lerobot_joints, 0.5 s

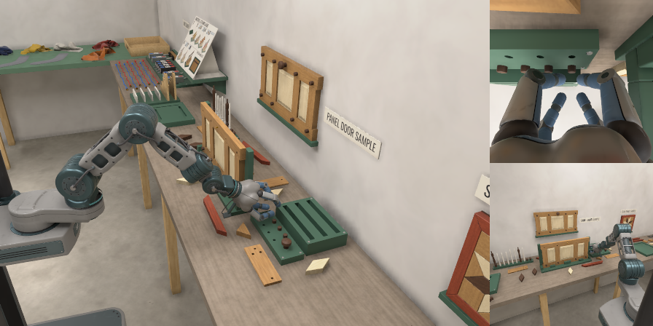R joints 15 -1 40 102 -17 -15 -61, 823 -105 69, 81 7 -58, 34 74 58, 36, tips 0 -28 158, 27 0 157, 0 27 158, -27 0 157. Torso joints 594. Base. Camera 390 -1197 888, 26 84 -49, 96 -28 2
{"j1.pos": 15.4, "j2.pos": -0.8, "j3.pos": 40.2, "j4.pos": 102.1, "j5.pos": -16.7, "j6.pos": -14.8, "j7.pos": -61.1, "grip.pos": 22, "thumb_x.pos": 0.0, "thumb_y.pos": -27.6, "thumb_z.pos": 157.6, "index_x.pos": 27.0, "index_y.pos": 0.0, "index_z.pos": 157.2, "middle_x.pos": 0.0, "middle_y.pos": 27.4, "middle_z.pos": 157.7, "ring_x.pos": -27.2, "ring_y.pos": 0.0, "ring_z.pos": 157.3, "t1.pos": 593.6, "forward.pos": 0.0, "left.pos": 0.0, "turn_left.pos": 0.0}

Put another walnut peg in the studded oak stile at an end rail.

{"j1.pos": 15.4, "j2.pos": -0.9, "j3.pos": 42.7, "j4.pos": 101.9, "j5.pos": -16.9, "j6.pos": -17.3, "j7.pos": -61.8, "grip.pos": 22, "thumb_x.pos": 0.0, "thumb_y.pos": -27.7, "thumb_z.pos": 157.6, "index_x.pos": 27.1, "index_y.pos": 0.0, "index_z.pos": 157.2, "middle_x.pos": 0.0, "middle_y.pos": 27.5, "middle_z.pos": 157.7, "ring_x.pos": -27.1, "ring_y.pos": 0.0, "ring_z.pos": 157.1, "t1.pos": 593.6, "forward.pos": 0.0, "left.pos": 0.0, "turn_left.pos": 0.0}
